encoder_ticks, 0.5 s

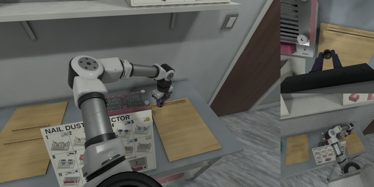R joints -18 108 110 98 74 69 83, 708 -240 110, 0 0 -100, 40 -92 0, 26. Torso joints 678. Base. Camera 250 -17 673, 70 -15 -70, -21 -98 0
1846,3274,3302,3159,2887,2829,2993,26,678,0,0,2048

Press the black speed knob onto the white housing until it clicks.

1678,3267,3289,3303,2947,2812,3004,18,678,0,0,2048
